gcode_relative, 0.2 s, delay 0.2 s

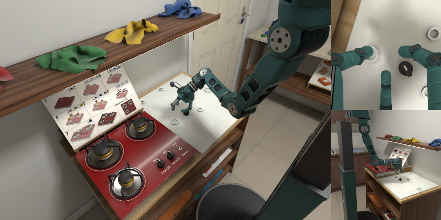R 526 -34 92, 38 16 -91, -14 -96 -23, 48, tips 0 -32 153, 28 16 152, -28 16 152. Base. Camera -42 585 834, 55 -50 -67, -71 -70 -6

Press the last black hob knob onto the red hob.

G91 G1 X-1.0 Y-15.4 Z1.5 A-3.7 B4.9 C4.0 S48.6
